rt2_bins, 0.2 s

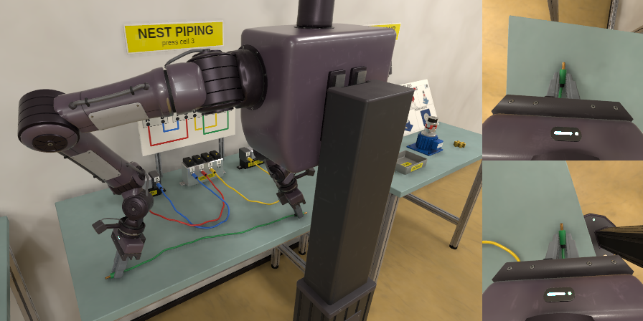R 209 -165 16, -10 -38 -92, -97 26 0, 12. L 269 439 15, -1 40 -91, 100 3 0, 12. Base. Camera -472 514 702, 75 -48 -46, -54 -84 1

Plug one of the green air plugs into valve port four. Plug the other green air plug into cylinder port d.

0 132 127 143 128 127 135 254 131 123 142 126 127 123 255 128 128 128
